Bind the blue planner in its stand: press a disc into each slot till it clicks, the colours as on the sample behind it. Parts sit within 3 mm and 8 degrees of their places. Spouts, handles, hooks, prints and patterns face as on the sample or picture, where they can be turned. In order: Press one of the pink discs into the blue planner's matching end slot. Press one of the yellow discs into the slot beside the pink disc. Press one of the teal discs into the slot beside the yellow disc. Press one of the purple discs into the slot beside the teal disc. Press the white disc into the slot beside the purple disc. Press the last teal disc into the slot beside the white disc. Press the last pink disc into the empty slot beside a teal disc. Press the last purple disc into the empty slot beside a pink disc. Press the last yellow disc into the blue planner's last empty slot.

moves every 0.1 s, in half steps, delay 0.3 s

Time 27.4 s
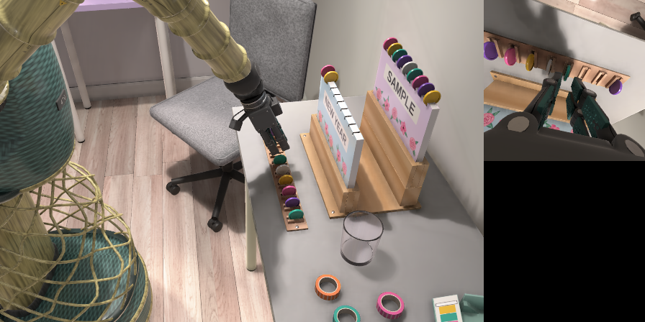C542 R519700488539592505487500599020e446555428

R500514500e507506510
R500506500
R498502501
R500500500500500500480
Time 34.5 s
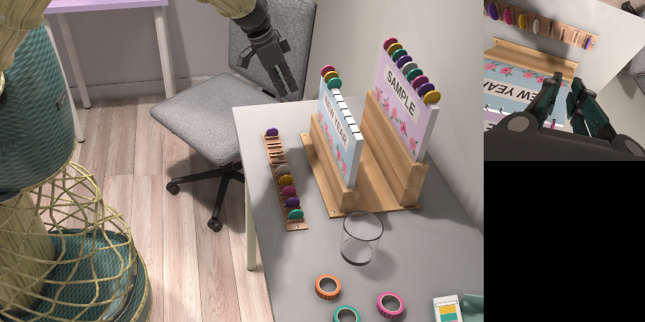C542 R522670510541591505487500599020e438545432

R478574523501500502500e517520558
R488562512e514520546
R495544504e512516532
R498528501e508510518
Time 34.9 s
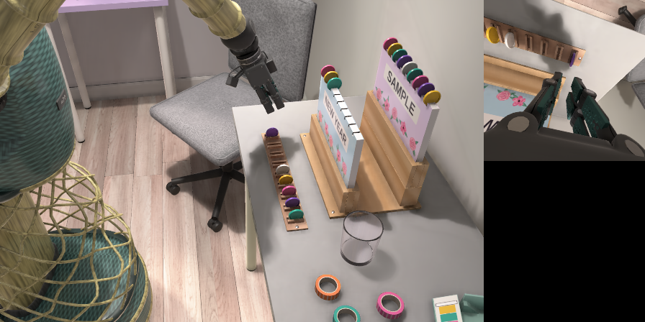C542 R516688517540592504488500599020e442549447

R498512501
R498504501
hold
hold
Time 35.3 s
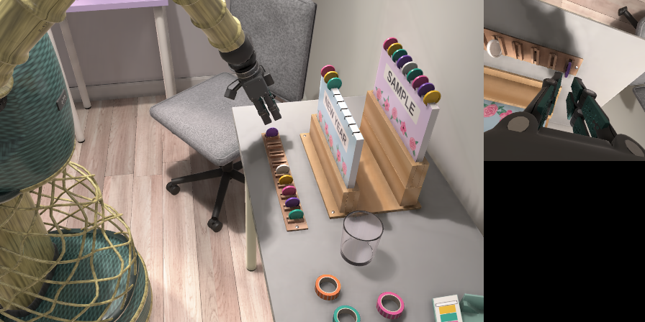C542 R516695517540592505488500599020e444552452

hold
R499516503
R499532503
R499544503
R500546500e512518536
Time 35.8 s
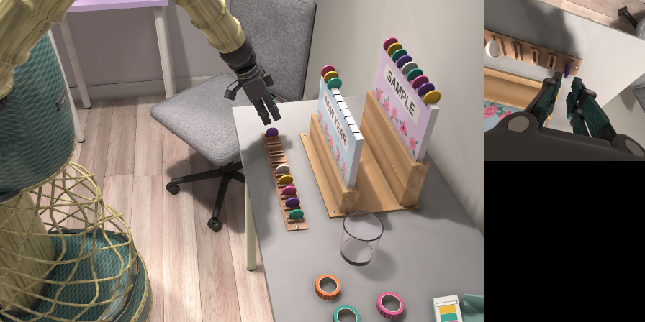C542 R515696518540592505487500599020e445552452

R499540498e508516533
R500528500e506512524
R500516500e503508512
R500506500e501502506
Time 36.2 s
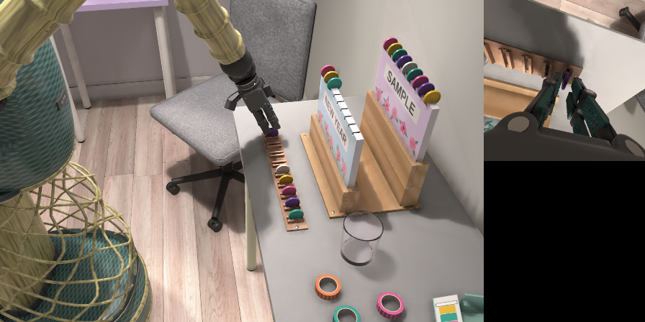C542 R515706518539592505487500599020e447556459

hold
hold
R500500500500500500480
hold
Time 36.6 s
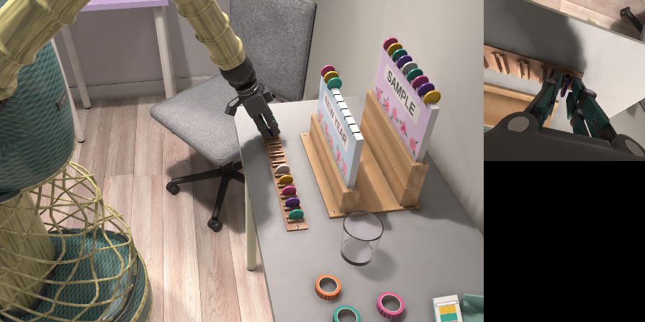C542 R515708518540592505487500599020e448557461

hold
hold
hold
hold
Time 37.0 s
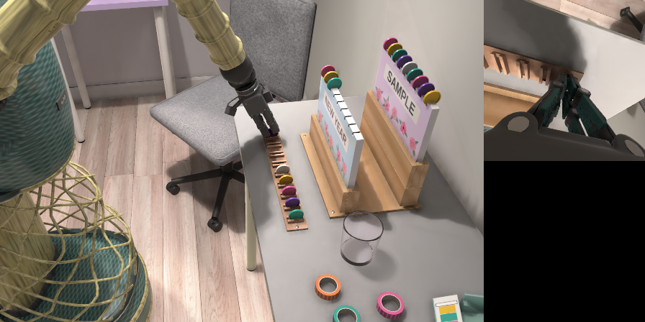C542 R515708518540592505487500599005e448557461

R500482500
R500464500
R499444498
R502432495e482472451
R513422485e480472441
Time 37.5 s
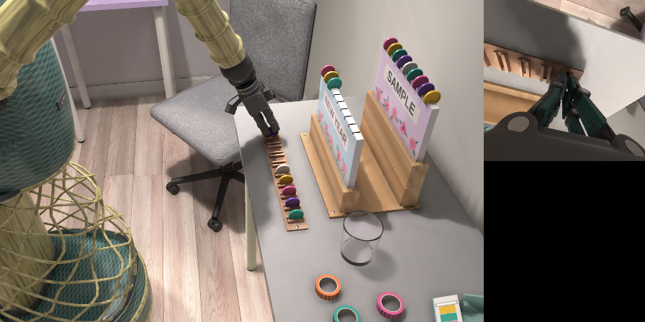C542 R516704518540592505487500599005e447556458

R522420475
R529418467502500499500
R535414460501500497500
R537412459e479482428
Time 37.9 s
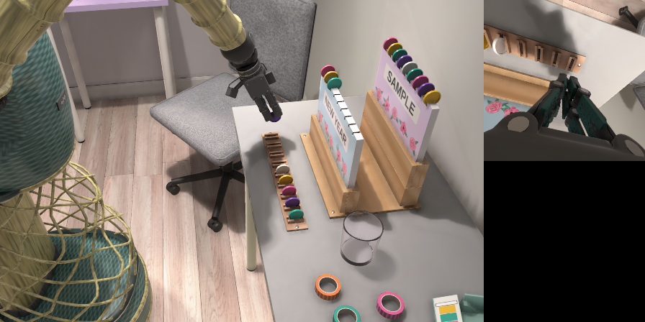C542 R518688515540592505487500599005e443550445

R536412458499500498500
R537412459
R538412457
R538414457501500497500e478492446
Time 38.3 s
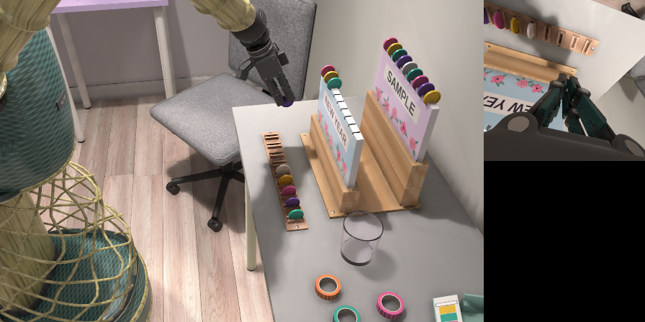C542 R525669506541591505487500599005e438546428

R541416460e480492456
R553426463
R566446466499500498500
R571472473
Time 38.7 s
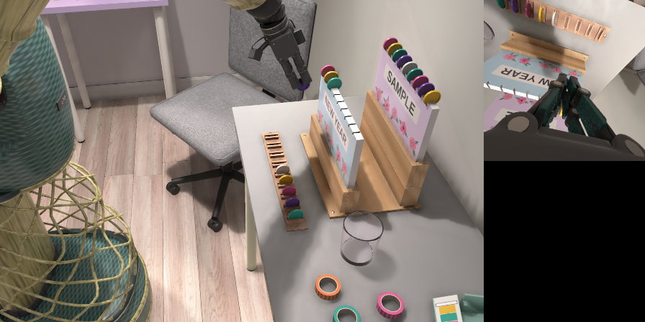C542 R534650496542591506487499599005e434545415

R564490482
R547498492e520518511
R530502498e512508512
Re505504506
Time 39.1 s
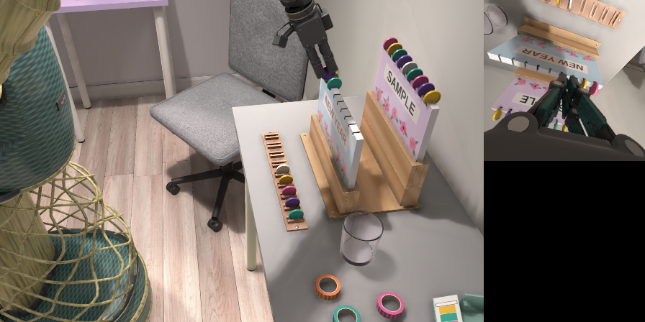C542 R548642490542591506487500599005e439551411

R503500501
hold
hold
hold
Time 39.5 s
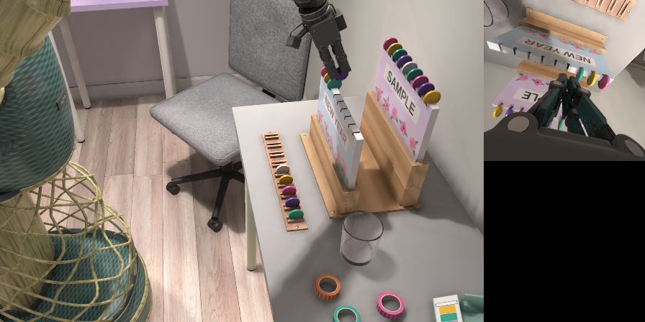C542 R552642489542590506487500599005e440552412

hold
R498514501
R498528501
R498536501
R498536501
R498532501
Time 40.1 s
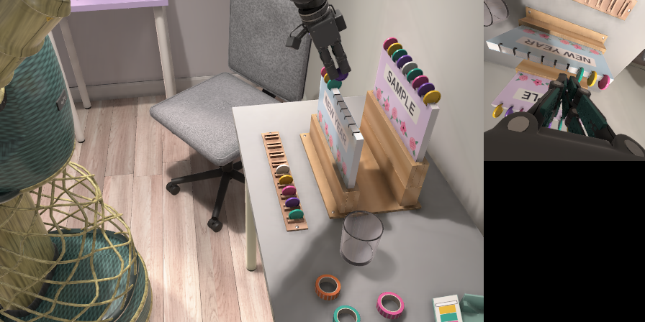C542 R552644489542590506487500599005e441553412

R498526501
R500522500
R500518500
R503520501e504502509
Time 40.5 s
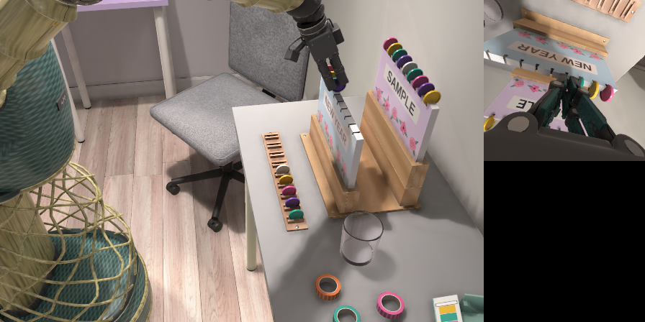C542 R552652489542590506487500599005e443555413

R503526501
R503536501
R505544502
R507546501
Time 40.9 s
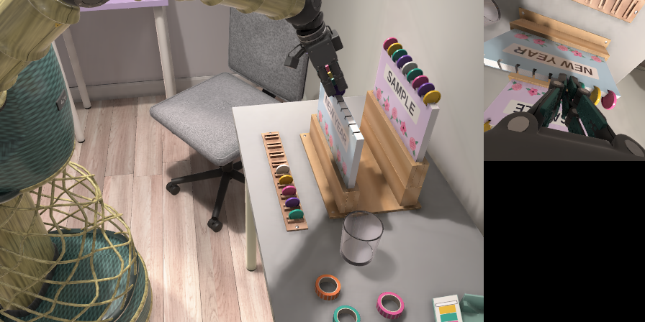C542 R552654489543590506487500599005e443555414

hold
hold
R504532500
R503520501
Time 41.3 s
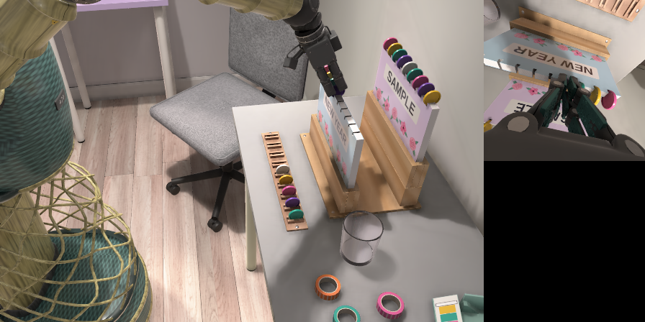C542 R552654489544589506487500599005e444555414

R503512501
R501508502499500503510
R501506502499500503507
hold
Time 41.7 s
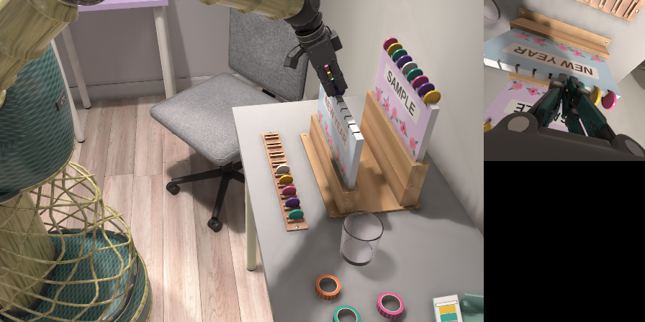C542 R552654489543590506487500599005e443555413

hold
hold
hold
hold
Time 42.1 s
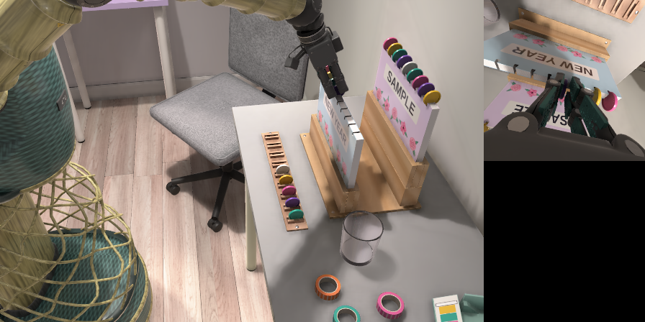C542 R552655490542590505487500599013e444556414

R493486499
R484472498
R467460495e470470487
R451460493e460462483
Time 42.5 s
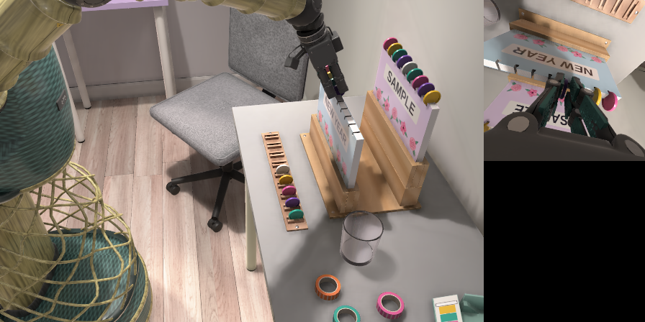C542 R551654489542590505487500599013e443555413

R433478486e452460476
R421506481500500500508e453466473
R431542478501500502500e471480480
R450572481e495498494
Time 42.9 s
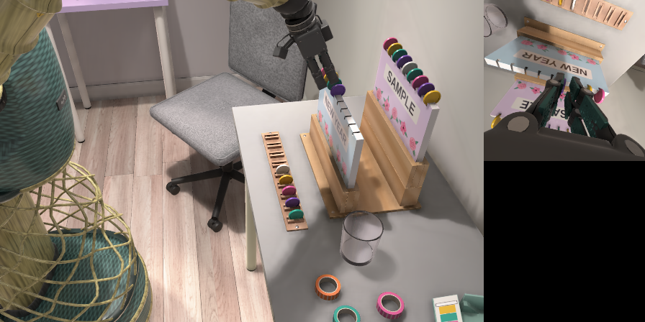C542 R541647488543590505487500599013e435548409

R466590482500500504500e511508504
R468594482
R468590482499500503500
R468588483499500503500
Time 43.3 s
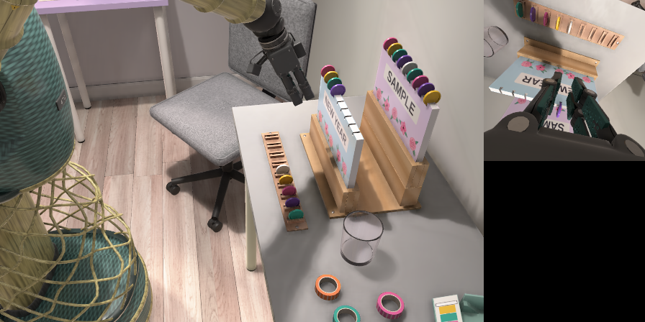C542 R529661483542591506487500599021e432546407

R474588485499500503500e524514524
R478586486499500503500e525514531
R485572491e525516531
R489558496e521514528
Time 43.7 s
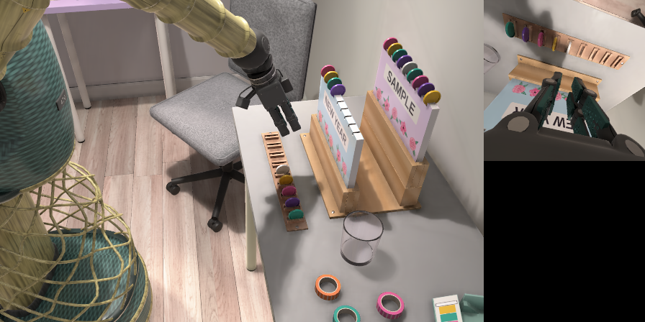C542 R523680479540591505487500599021e436548411

R495540498e516512521
R497526499e513508514
R500510500e505504506
Re502502504
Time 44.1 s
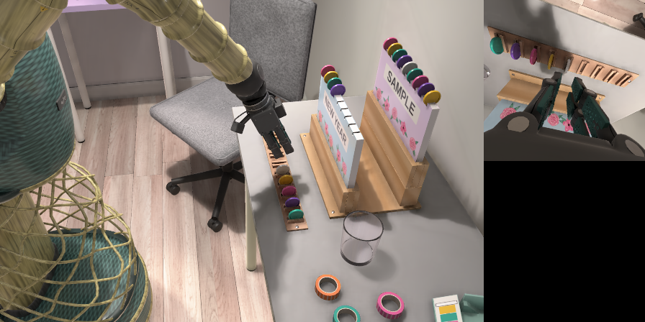C542 R521694478540592505487500599021e441552417

hold
hold
hold
R500516500
R500532500501500502500e516514517
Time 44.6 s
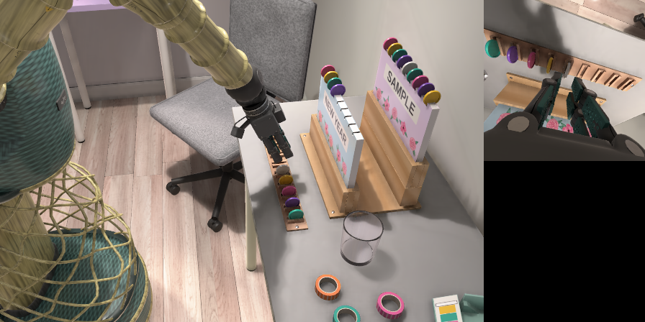C542 R521695478540592505487500599021e442552418

R501544502e521518523
R500548500
R500540500
R500528500
